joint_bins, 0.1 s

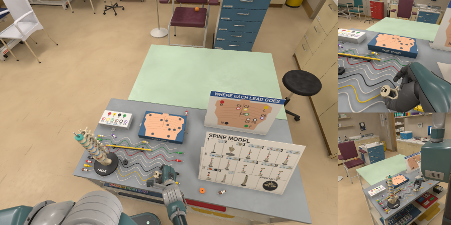R joints -47 30 7 110 26 -17 46, 281 -284 63, 25 43 -87, 87 -50 0, 28, tips 15 17 125, 15 76 125, 6 43 74, -10 40 66, -21 39 60. Torso joints 896. Base. Camera 20 -324 969, 57 -8 -82, -20 -98 -5

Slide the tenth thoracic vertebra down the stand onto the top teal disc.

131 126 126 126 127 128 127 74 128 128 128 128 128 128 128 128 128 128 128 128 128 128 128 128 128 128 128
